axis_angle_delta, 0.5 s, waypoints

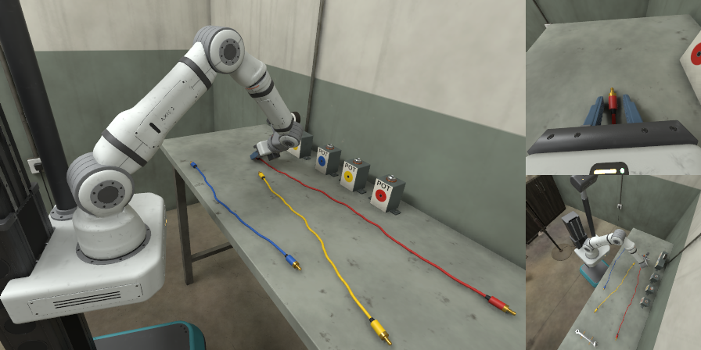R 514 384 17, -30 71 -63, 92 38 -1, 35. Base. Camera 242 -630 494, 25 85 -47, 97 -26 5

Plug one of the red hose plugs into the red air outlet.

position: 0.0 0.0 0.0; gripper: 0.0
base: 0.0 0.0 0.0
